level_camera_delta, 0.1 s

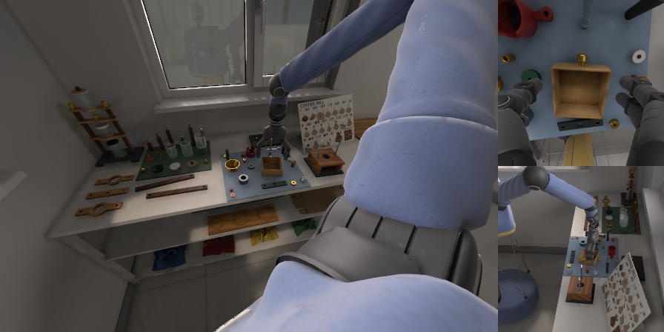R 122 543 701, 0 100 0, 100 0 -3, 121, tips 0 -73 177, 15 71 178, -15 71 178. Base. Camera 628, 0 66 75, 100 0 0

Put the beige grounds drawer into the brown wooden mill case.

R501521499500501500501t500501500i500501500m500501500 B500500500
